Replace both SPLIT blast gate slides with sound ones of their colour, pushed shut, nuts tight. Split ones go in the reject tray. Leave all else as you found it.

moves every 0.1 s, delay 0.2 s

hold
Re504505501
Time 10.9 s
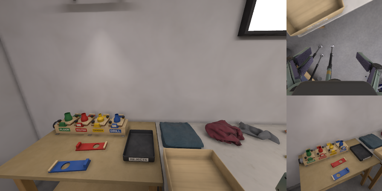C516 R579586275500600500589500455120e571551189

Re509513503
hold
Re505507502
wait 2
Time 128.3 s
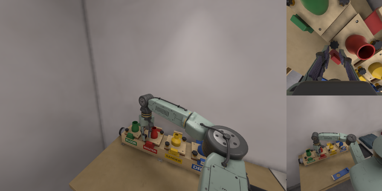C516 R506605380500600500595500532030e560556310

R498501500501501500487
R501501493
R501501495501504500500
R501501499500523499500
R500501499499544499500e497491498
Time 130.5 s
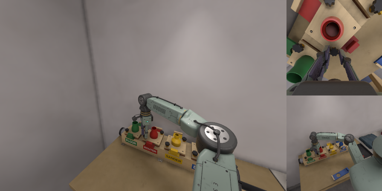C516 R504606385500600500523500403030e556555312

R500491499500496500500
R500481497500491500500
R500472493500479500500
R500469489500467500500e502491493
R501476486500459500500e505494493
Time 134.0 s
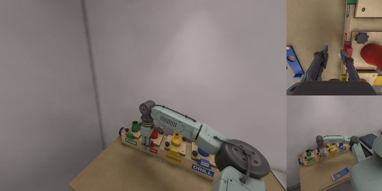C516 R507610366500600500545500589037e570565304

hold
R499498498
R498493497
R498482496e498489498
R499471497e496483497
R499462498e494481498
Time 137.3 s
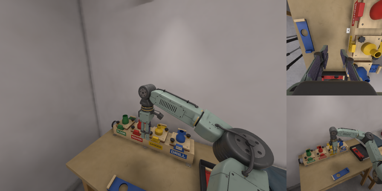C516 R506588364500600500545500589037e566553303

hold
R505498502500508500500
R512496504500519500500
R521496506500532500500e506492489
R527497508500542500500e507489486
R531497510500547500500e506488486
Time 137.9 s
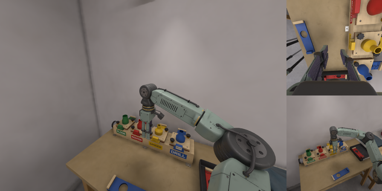C516 R509587365500600500560500580037e567552301

R531497510500548500500e505490487
R532497510500550500500e504490488
R532498510501550500500e503490489
R532498510501550500500e502489490
R531498509500550500500e504501496
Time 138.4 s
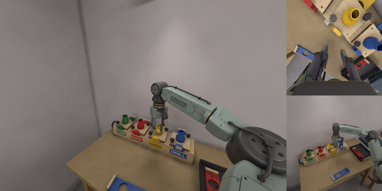C516 R523586370500600499598500518037e569547296

R531498510500549500500e504504499
R531499510500549500500e502500498
R532498510500550499500e499494496
R531497509500549499500e498493497
R531498510500549499500e500502502
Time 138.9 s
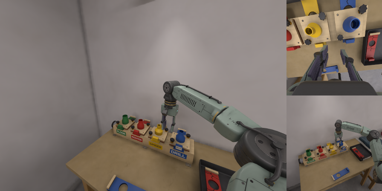C516 R539585375499600500576500435037e571546293

R531498510500548500500e501506504
R531499510500550500500e498503504
R531498509500549499500e496498502
R530498509500548499500e494497504
R531498510501548499500e494498505
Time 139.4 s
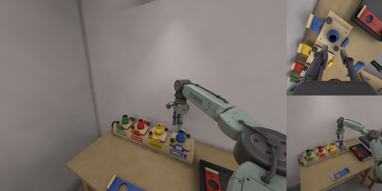C516 R556584380499600499498499400037e570546294

R532499510501550499500e493500508
R531502510500549500500e492502509
R526513508500542500500
R520524507500533499500
R512531504500519499500
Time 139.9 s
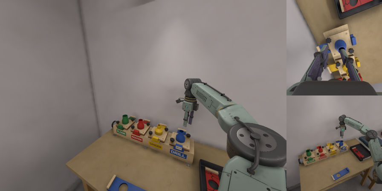C516 R572583384499600500422499437037e566546298

R506530502501508499500
R501519500501502500500
hold
hold
R500500500
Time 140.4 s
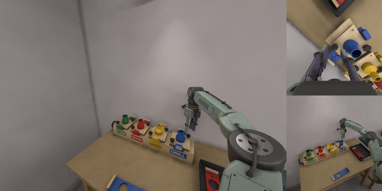C516 R577596386500600500406500466037e570551298

R500501500
R500506499
R500512499500499500500
R500520499
R500523499e506505497
R500519500
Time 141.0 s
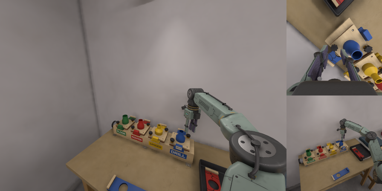C516 R577598386500600500406500465037e571552297

R500512500
hold
R500502500
hold
R500500500500500500480
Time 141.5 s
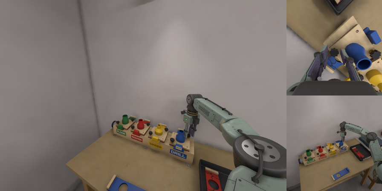C516 R577606386500600500406500465037e573555296

hold
hold
hold
hold
hold
hold
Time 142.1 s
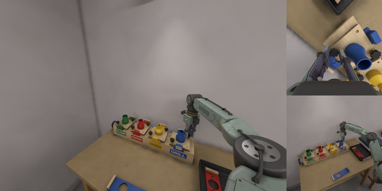C516 R577606386500600500406500465026e573555296

hold
hold
hold
R500500500500490500500
R500500500500471500500
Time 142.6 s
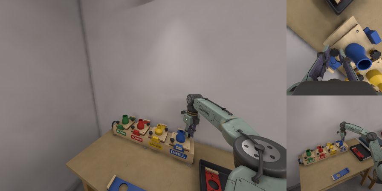C516 R577606386500600500406500465025e573555296

R500500500500456500500
R500500500500451500500e502504500
R499500500500451500500
R499500500500451500500
R499500500500461500500e501503500
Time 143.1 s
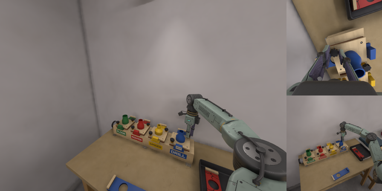C516 R577607386500600500436500423025e574557296

R499500499500479500500
hold
hold
R500500500
hold
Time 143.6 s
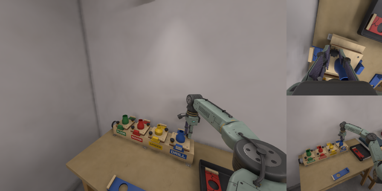C516 R577607386500600500484500401025e574558296

hold
hold
R500500500500500500510
R500500500500500500508
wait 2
R500500500500501500500
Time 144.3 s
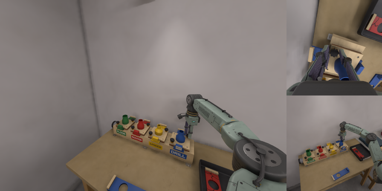C516 R577607386500600500484500401034e574558296

R500500500500517500500
R499500500500536500500
R499500500500548500500e498494499
R499500500500550500500
R500500500500552500500
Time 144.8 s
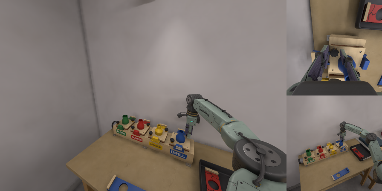C516 R577607386500600500453500411034e574558296

R500501500500550500500e498495499
R500500500500535500500
R500499500500516500500
hold
hold
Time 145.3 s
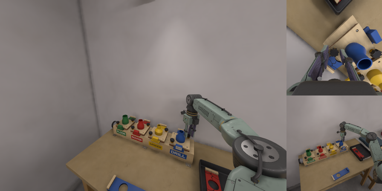C516 R577607386500600500405500469034e573555296

R500500500500500500496
R500500500
hold
R500500506
R500499511
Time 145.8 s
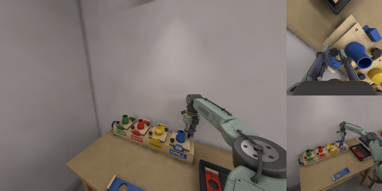C516 R577607386500600500405500469030e573555296

R504500498
R511500478
R509500473
R499499484e509493483
R487500509e493498506
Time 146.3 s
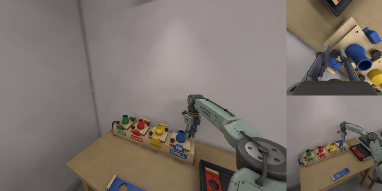C516 R579607383500600500405500469030e574555295

R486500527e480504527
R492500528
R501501516
R510500493
R514500473
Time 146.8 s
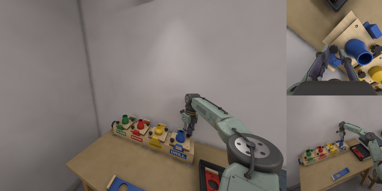C516 R576606389500600499405500469030e571555298

R508499471
R499500483
R488500508
R486500527
R492501528e479505528
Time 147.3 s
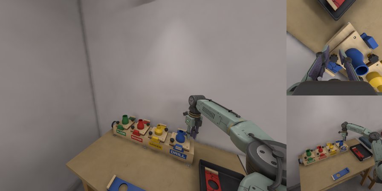C516 R578606381500600500405500469030e577554291

R501501516
R510500493
R514500473
R509500471
R499500483
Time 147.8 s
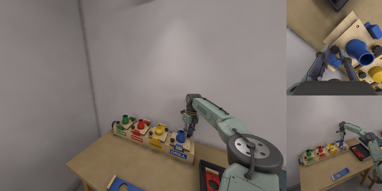C516 R578607387500600500405500469030e571556298

R488500508
R486500528
R491500529
R501500516
R510500492e506497491
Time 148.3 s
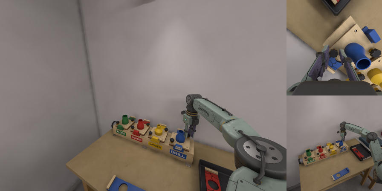C516 R576607387500600500405500469030e574555296

R514500473e519490471
R508500472
R499500483
R488500508
R486500527
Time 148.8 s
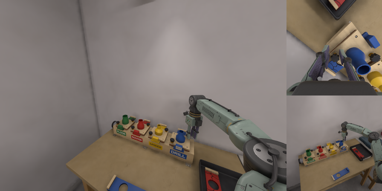C516 R579607381500600500405500469030e576554292

R491500529
R501501516
R510500492
R514500473
R508499472e519490468
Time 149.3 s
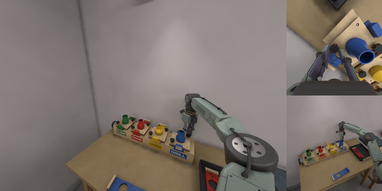C516 R577607389500600499405500469030e571556300

R499500483e509491482
R488500508
R486500527
R491501523
R500501505
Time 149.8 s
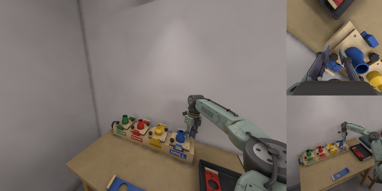C516 R577606383500600500405500470030e576553292

R504501494
R504500495
hold
R500500500
hold
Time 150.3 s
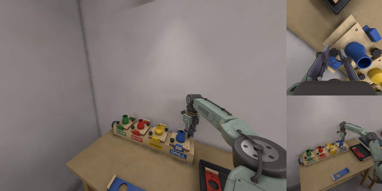C516 R577607386500600500405500469030e573555296

R500500505
R500500511
R504501499
R511500479e515492476
R509500473
R499500483
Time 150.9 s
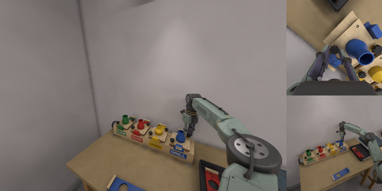C516 R577607388500600499405500469030e572556298

R488500508
R486500527
R491500529
R501501516
R510500493
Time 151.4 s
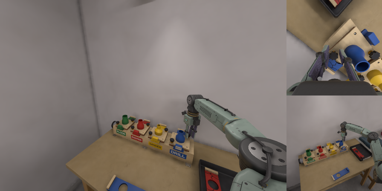C516 R577607385500600500405500470030e573555296

R514500473e519490471
R508500472e519490468
R499500483e510493482
R488500508
R486500527
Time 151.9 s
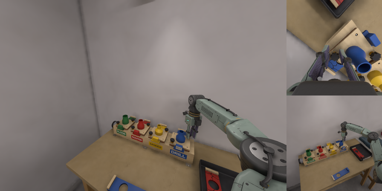C516 R579607382500600500405500469030e576554292

R491500523
R500500505500499500492
R504500494
R503501495
hold
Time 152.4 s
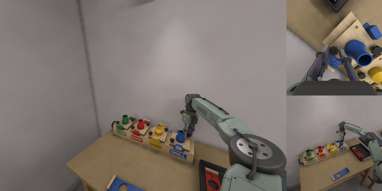C516 R577607387501600500405501469027e573555297

R501501498500499500500
R501501498500482500500
R501500498499460500500e501503500
R501500498499446500500
R502500498499442500500
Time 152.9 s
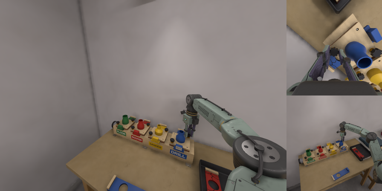C516 R577607386500600501412501453026e573556296

R502499498499441500500e501505501
R502499498499441500500
R503499499500442499500
R503498499500441499500e502505501
R503498500500442499500
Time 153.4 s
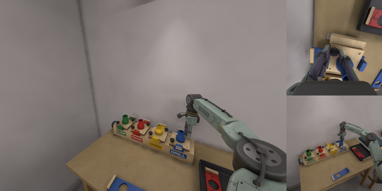C516 R577607386500600500482500402026e574558296

R503498501500443499500e499501502
R503498501500460499500
R502498501500482499500
hold
hold
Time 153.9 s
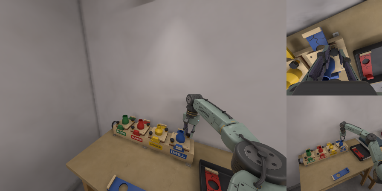C516 R577606386500600500571500430026e575560297

R503491500
R506482498
R515475492500501500500
R526477485500502500500
R536489479500503500500e511495483
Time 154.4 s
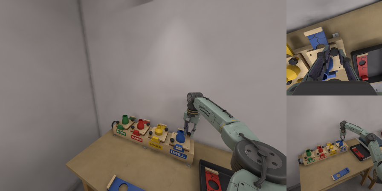C516 R578602385500600500572500431026e574559297

R540501477500503500500e514499480
R541513477500503500500e517506479
R539522478500503500500e517510480
R535531481e516513481
R527538484499502500500
